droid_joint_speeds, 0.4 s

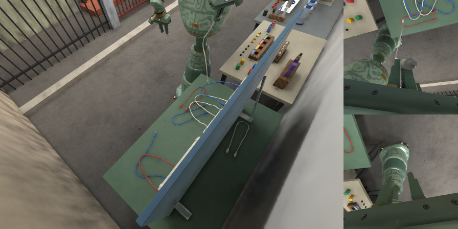R joints 111 33 -121 116 130 -80 96, 342 -140 1196, -17 1 -99, -1 -100 0, 30. L joints 106 53 -82 109 161 -127 161, 370 223 1382, -11 -16 -98, 81 -58 1, 5. Torso joints 556. Base. Camera 1210 487 1859, -41 -31 -86, -52 85 -6

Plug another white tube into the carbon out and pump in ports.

[0.01, -0.01, 0.00, 0.00, 0.01, 0.00, 0.01, 0.73, 0.25, -0.56, -0.24, -0.27, -0.12, 0.03, -0.59, 1.00, -0.002, 0.000, 0.000, 0.000]
